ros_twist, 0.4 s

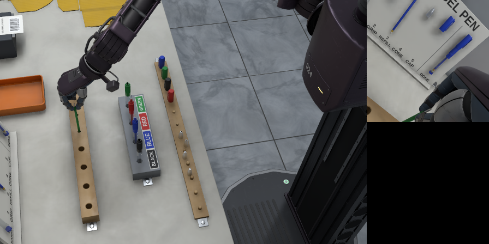R 651 -162 136, 0 0 -100, 100 -5 0, 0, tips 13 33 105, 14 47 106, 6 37 58, -9 34 52, -18 34 47. Base. Camera 670 664 1146, -21 -57 -80, -96 27 6

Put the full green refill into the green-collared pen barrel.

twist: {linear: {x: -0.052, y: -0.021, z: 0.137}, angular: {x: 0.00, y: 0.00, z: 0.00}}
gripper: {position: 0.000}
thumb: {thumb_x: 0.000, thumb_y: 0.000, thumb_z: 0.000}
index: {index_x: 0.000, index_y: 0.000, index_z: 0.000}
middle: {middle_x: 0.000, middle_y: 0.000, middle_z: 0.000}
ring: {ring_x: 0.000, ring_y: 0.000, ring_z: 0.000}
little: {little_x: 0.000, little_y: 0.000, little_z: 0.000}
cmd_vel: {linear: {x: 0.000, y: 0.000}, angular: {z: 0.000}}
